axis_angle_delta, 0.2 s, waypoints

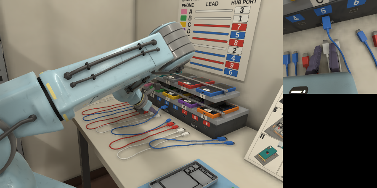R 683 -96 841, 62 -44 -65, -58 -82 0, 21. Base. Camera -95 -330 1213, 88 33 -34, 37 -93 3

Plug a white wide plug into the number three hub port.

position: 0.0 0.1 -0.5; rotation: 0.82 0.57 0.02 1.0
base: 0.0 0.0 0.0
